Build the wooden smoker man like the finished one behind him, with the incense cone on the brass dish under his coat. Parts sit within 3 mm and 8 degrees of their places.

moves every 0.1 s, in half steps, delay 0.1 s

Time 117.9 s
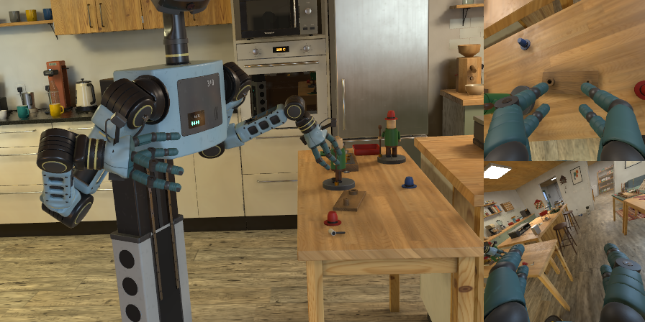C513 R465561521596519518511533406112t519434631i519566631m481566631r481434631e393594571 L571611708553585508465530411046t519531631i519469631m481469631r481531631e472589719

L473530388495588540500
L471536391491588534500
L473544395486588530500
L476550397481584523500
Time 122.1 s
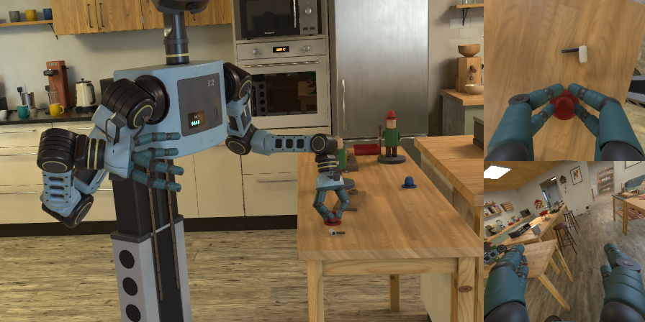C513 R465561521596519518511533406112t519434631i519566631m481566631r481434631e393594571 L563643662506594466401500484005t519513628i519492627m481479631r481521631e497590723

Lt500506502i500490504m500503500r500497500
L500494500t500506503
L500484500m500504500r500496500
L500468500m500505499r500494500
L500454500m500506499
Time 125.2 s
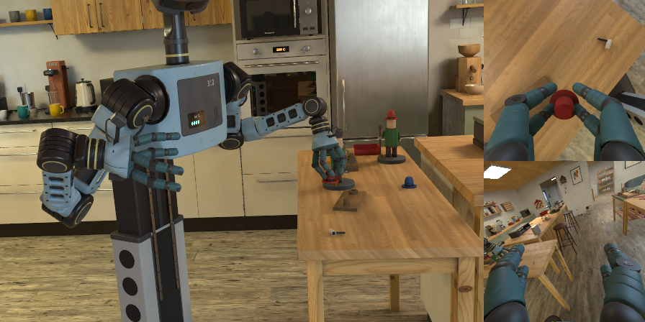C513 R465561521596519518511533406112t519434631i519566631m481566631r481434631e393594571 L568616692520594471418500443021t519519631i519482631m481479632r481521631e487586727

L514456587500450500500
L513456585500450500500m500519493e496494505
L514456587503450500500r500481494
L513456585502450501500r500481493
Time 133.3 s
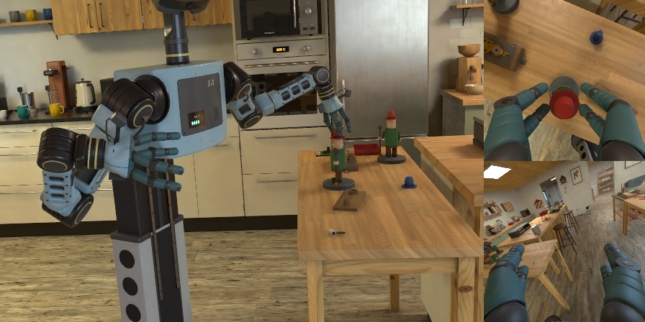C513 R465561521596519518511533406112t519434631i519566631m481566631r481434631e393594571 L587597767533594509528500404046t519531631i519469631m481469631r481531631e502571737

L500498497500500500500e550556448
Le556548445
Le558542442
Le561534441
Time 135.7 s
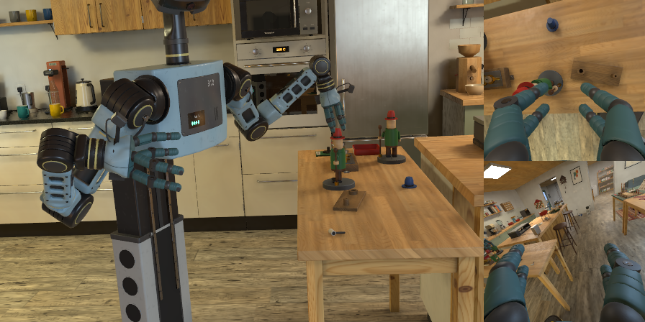C513 R465561521596519518511533406112t519434631i519566631m481566631r481434631e393594571 L581588738526596509473516405046t519531631i519469631m481469631r481531631e504579732

L470536382512592520500e488488511
L472538383510592519500
L472540383510592519500
L472540386509594518500
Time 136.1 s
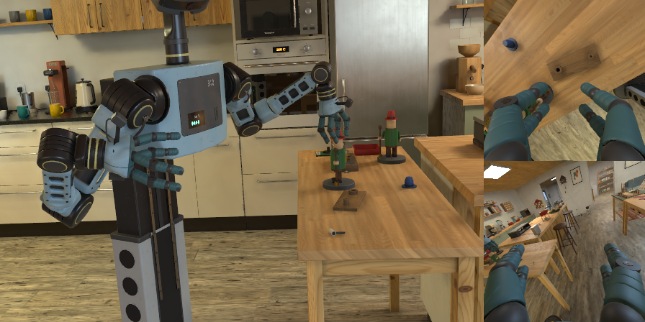C513 R465561521596519518511533406112t519434631i519566631m481566631r481434631e393594571 L576594719519598506427518434046t519531631i519469631m481469631r481531631e501577734

L470542385507594516500
L472542386504594517500
L472544386504594517500e544464510
L472544386503594515500e555456509
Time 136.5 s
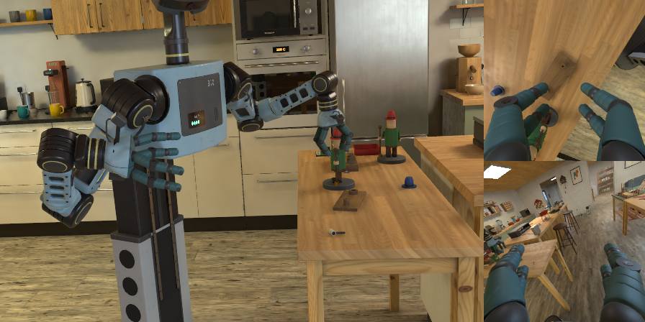C513 R465561521596519518511533406112t519434631i519566631m481566631r481434631e393594571 L571601699512599504402512482046t519531631i519469631m481469631r481531631e505573736

L473546388501594514500
L473546388499594514500
L475546394497588513500
L475542402495582512500e588426484
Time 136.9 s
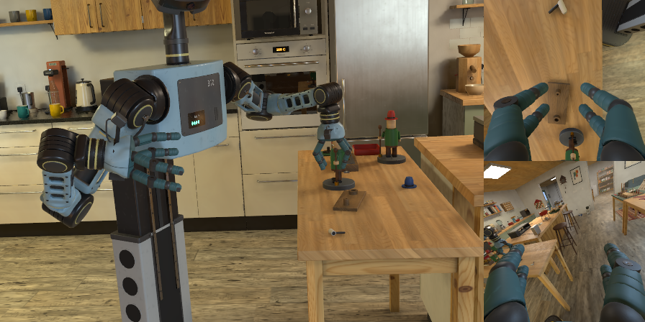C513 R465561521596519518511533406112t519434631i519566631m481566631r481434631e393594571 L567609680504600503406503535046t519531631i519469631m481469631r481531631e516565737

L476544410493578512500e572472469
L476546410493582512500e552542449
L478552401491584511500
L475558392491582511500
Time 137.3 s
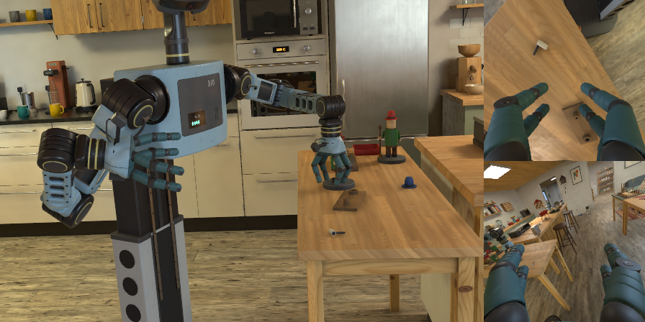C513 R465561521596519518511533406112t519434631i519566631m481566631r481434631e393594571 L563616665498600501433498574046t519531631i519469631m481469631r481531631e529559732

L475560394491568508500
L478560410493550505500
L482556431496530502500
L487548456497516500500e506526464
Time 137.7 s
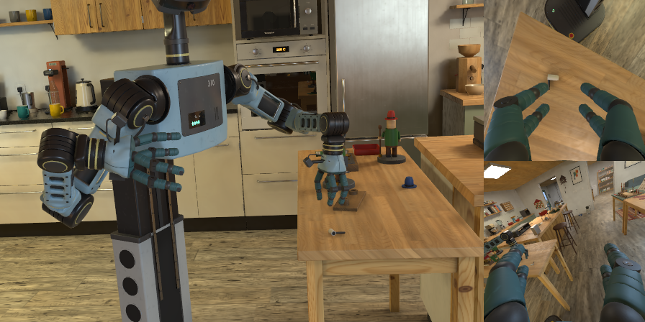C513 R465561521596519518511533406112t519434631i519566631m481566631r481434631e393594571 L559627647492600499469499595046t519531631i519469631m481469631r481531631e533576718

L491536477
L496520492
hold
hold
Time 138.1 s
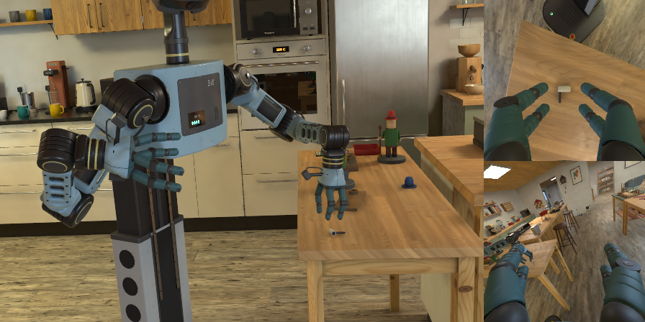C513 R465561521596519518511533406112t519434631i519566631m481566631r481434631e393594571 L557633641491600498476499597046t519531631i519469631m481469631r481531631e534580713

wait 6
L497500503
hold
L497500503
hold
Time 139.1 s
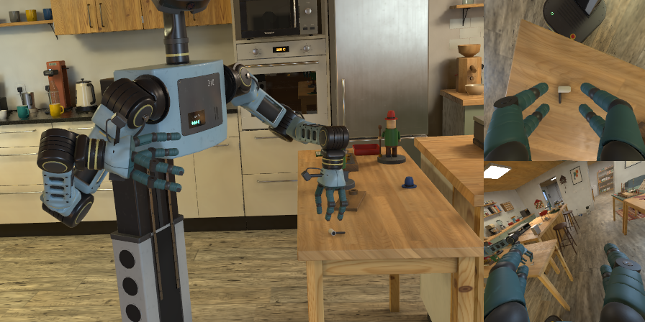C513 R465561521596519518511533406112t519434631i519566631m481566631r481434631e393594571 L557634642491600498475500597046t519531631i519469631m481469631r481531631e534580714

hold
L490508500t500498500i500502500m500503500r500497500
L483520499t500494499i500508499m500508498r500492498
L478536498t500498500i500502500m500503500r500497500
L481548498r500501500
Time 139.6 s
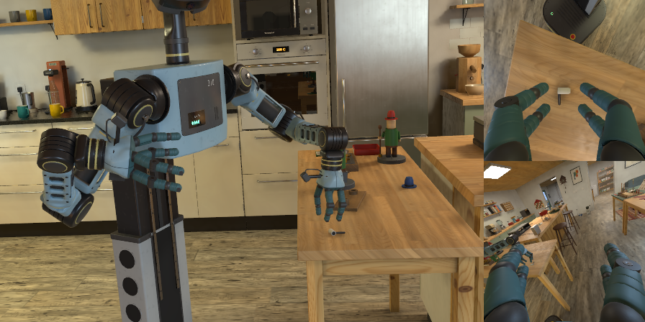C513 R465561521596519518511533406112t519434631i519566631m481566631r481434631e393594571 L556635642491600498475500597042t519529631i519471631m481471631r481528631e533580714

L489548501m500498501r500502501
L494544501
L497534503
L499526502
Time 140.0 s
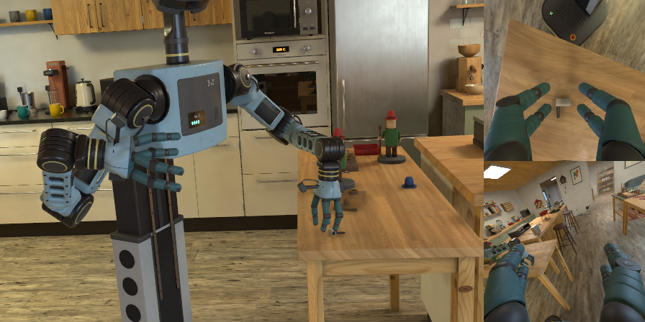C513 R465561521596519518511533406112t519434631i519566631m481566631r481434631e393594571 L554643641491600498475500597041t519528631i519472631m481472631r481528631e531582713

L499514502
hold
hold
hold
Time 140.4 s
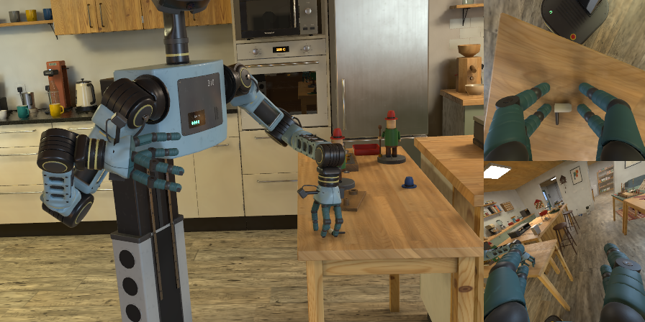C513 R465561521596519518511533406112t519434631i519566631m481566631r481434631e393594571 L554646641491600498476500597041t519528631i519472631m481472631r481528631e530583713

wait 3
Lt500488500i500511501m500512500r500488500
hold
Lt500495500i500505500m500505500r500498500
Lt500496499i500507498m500508498r500492498
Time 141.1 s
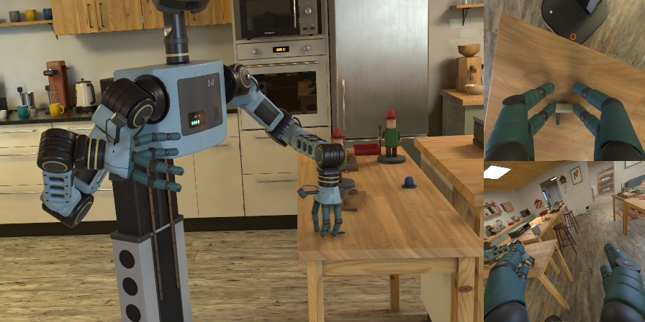C513 R465561521596519518511533406112t519434631i519566631m481566631r481434631e393594571 L554646641491600498475500597023t519519631i519480632m481480632r481520632e530583713

Lt500494498i500510496m500512496r500487496
Lt500492497i500513496m500514495r500484495
Li500509497
Lr500486495
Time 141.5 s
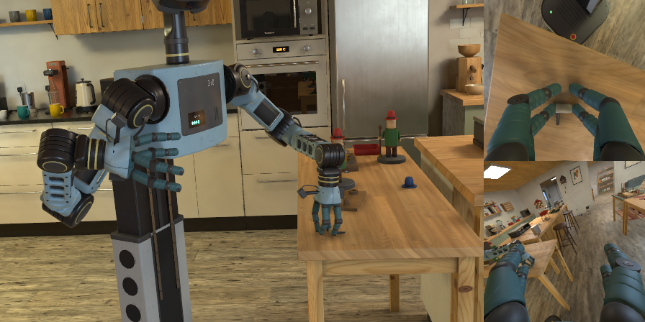C513 R465561521596519518511533406112t519434631i519566631m481566631r481434631e393594571 L554646641491600498475500597007t519513629i519490628m481481631r481519631e530583713

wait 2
L499494502
L499482502i500499500r500487495
L499464502
L500448500
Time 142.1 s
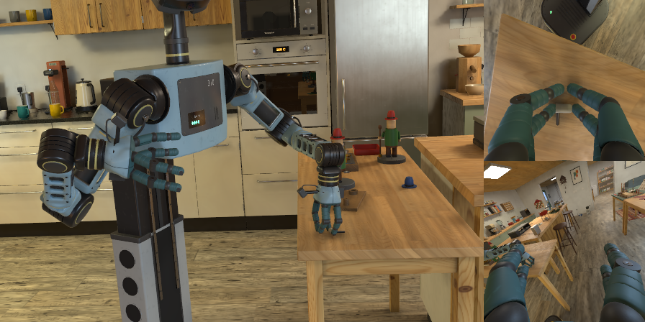C513 R465561521596519518511533406112t519434631i519566631m481566631r481434631e393594571 L554645641491600498475500597003t519511628i519492627m481481631r481519631e531583713

L500442500i500501500
L500446500i500501500r500486495
L499460502
L499476502
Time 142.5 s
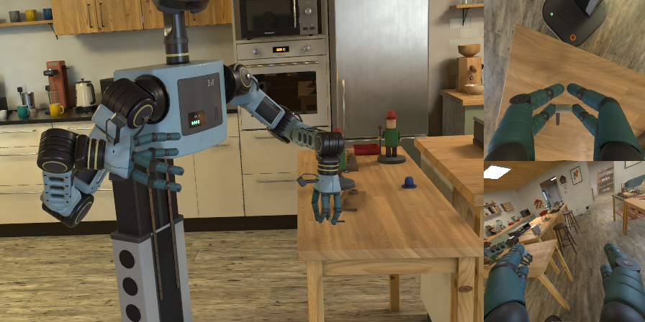C513 R465561521596519518511533406112t519434631i519566631m481566631r481434631e393594571 L554637641492600498475500597003t519511628i519492627m481481631r481519631e532581714

hold
hold
hold
hold
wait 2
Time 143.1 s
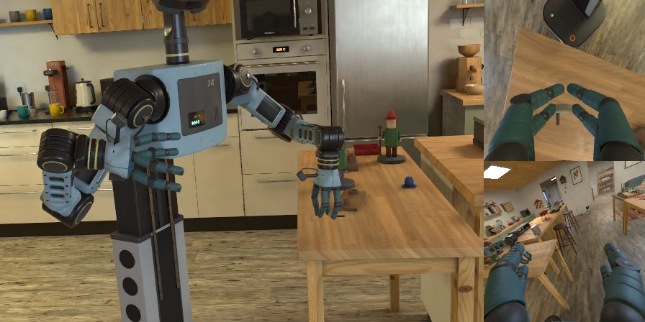C513 R465561521596519518511533406112t519434631i519566631m481566631r481434631e393594571 L554634641491600498475500597003t519511628i519492627m481481631r481519631e533580714

hold
B499501500
B498503500
B497504500
B496505500
B495506500
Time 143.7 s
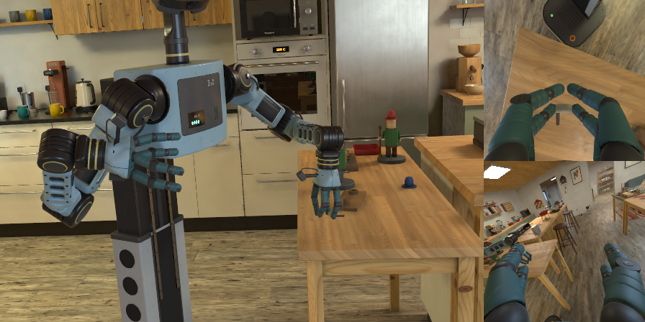C513 R465561521596519518511533406112t519434631i519566631m481566631r481434631e393594572 L554634642491600498475500597003t519511628i519492627m481481631r481519631e533580715

B494507499
B493507499
B493508500
B493508500
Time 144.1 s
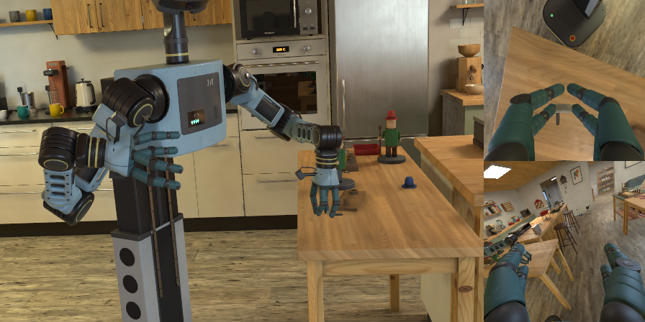C513 R464561525596519518511533406112t519434631i519566631m481566631r481434631e392594576 L553634646491600498476500597003t519511628i519492627m481481631r481519631e532580719

B493508500
B493508500
B494508500
B494507499
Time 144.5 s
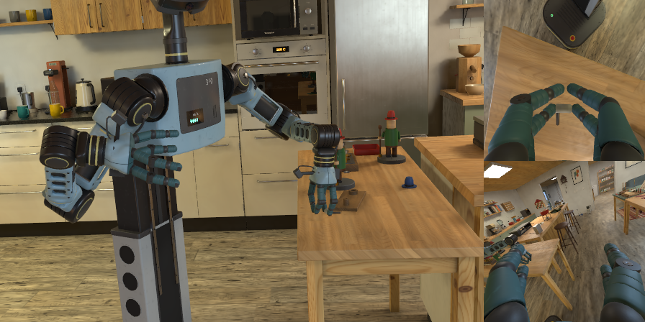C513 R463561530596519518511533406112t519434631i519566631m481566631r481434631e391594580 L552634650491600498476500597003t519511628i519492627m481481631r481519631e531580723

B495506499
B495505500
B497504500
B498502500
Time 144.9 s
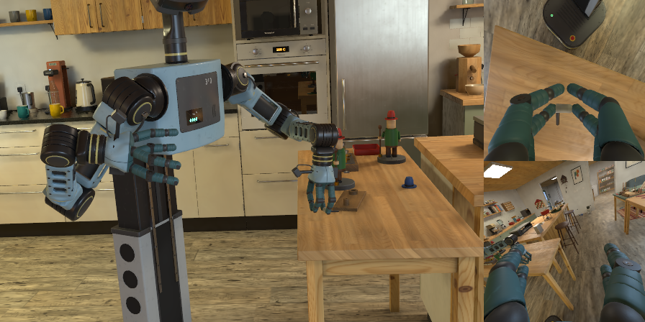C513 R462561533597519518511533406112t519434631i519566631m481566631r481434631e391594584 L552634653491600498476500597003t519511628i519492627m481481631r481519631e531580726

B499501500
hold
B499502500
B498503500
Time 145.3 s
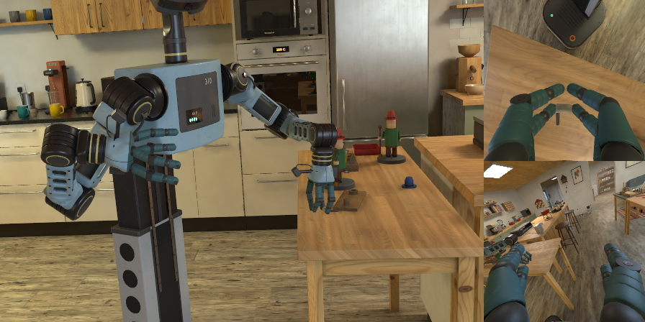C513 R462561534597519518511533406112t519434631i519566631m481566631r481434631e390594584 L551634654491600498476500597003t519511628i519492627m481481631r481519631e530580727

B496504500
B495505500
B495506500
B495507499
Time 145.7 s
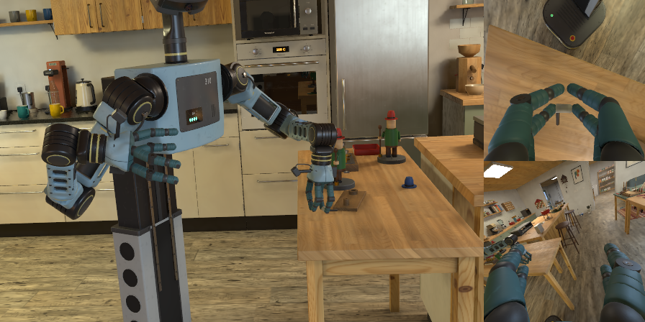C513 R462561536596519518511533406112t519434631i519566631m481566631r481434631e390594586 L551634656491600498476500597003t519511628i519492627m481481631r481519631e530580729

B494507499
B493508500
B493508500
B493508500
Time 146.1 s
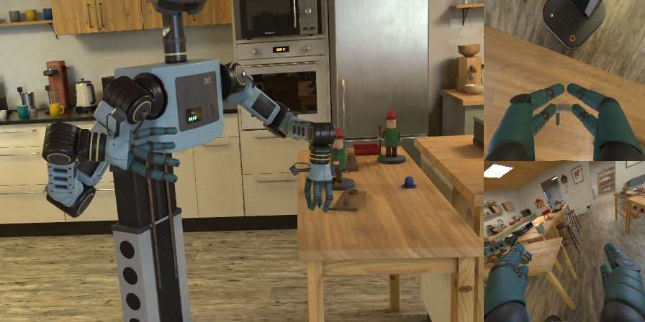C513 R461561539597519518511533406112t519434631i519566631m481566631r481434631e389594590 L550634660491600498476500597003t519511628i519492627m481481631r481519631e530580733

B493508499
B493507500
B494507500
B495506500
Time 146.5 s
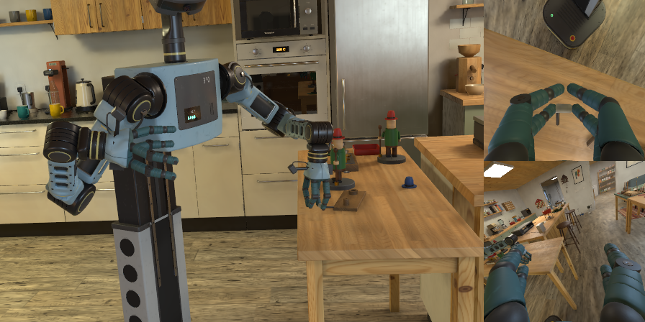C513 R460561544597519518511533406112t519434631i519566631m481566631r481434631e388594595 L549634664491600498476500597003t519511628i519492627m481481631r481519631e529580737

B496505499
B497504500
hold
B499501500
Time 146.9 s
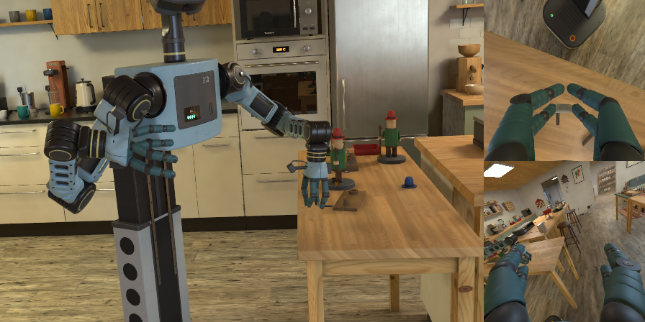C513 R459561547597519518511533406112t519434631i519566631m481566631r481434631e388594597 L549634667491600498476500597003t519511628i519492627m481481631r481519631e528580740

B499501500
B498502500
B498503500
B497504499
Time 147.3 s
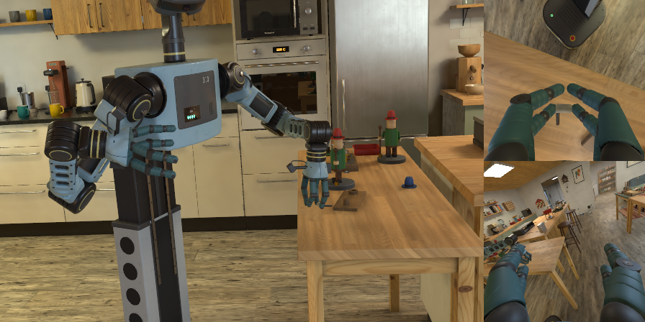C513 R459561547597519518511533406112t519434631i519566631m481566631r481434631e388594598 L549634667491600498476500597003t519511628i519492627m481481631r481519631e528580741

B496505500
B494506500
B494507500
B493507499
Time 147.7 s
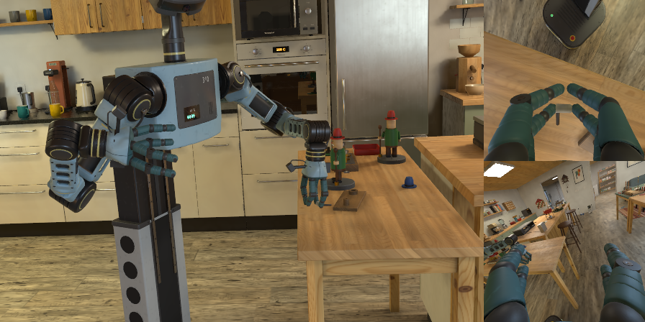C513 R459561550597519518511533406112t519434631i519566631m481566631r481434631e387594601 L549634670491600498476500597003t519511628i519492627m481481631r481519631e528580743

B493508500
B493508500
B493508500
B493508499
